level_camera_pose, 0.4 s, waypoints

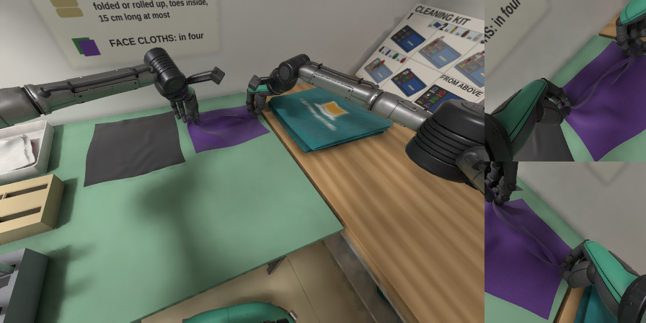R 55 400 550, -5 100 -2, -53 -1 85, 0, tips 15 42 123, 19 57 125, 4 58 125, -12 52 122, -28 53 109. L -135 376 479, 5 100 -2, 15 -2 -99, 0, tips 16 -45 122, 23 -55 125, 4 -56 124, -13 -51 122, -27 -53 109. Base. Head -10 38. Camera 1218, 3 76 64, 100 -4 0
R514600387495600498447499585000t500500500i500500500m500500500r500500500l500500500 L466594370505600498515498401000t500500500i500500500m500500500r500500500l500500500 B500500500 E500500

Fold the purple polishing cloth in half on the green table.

R514597387495600498447499585000t503525488i501483493m500491496 L466592369505600499515498401000t503478488i497515493m500507497r500499500 E499500
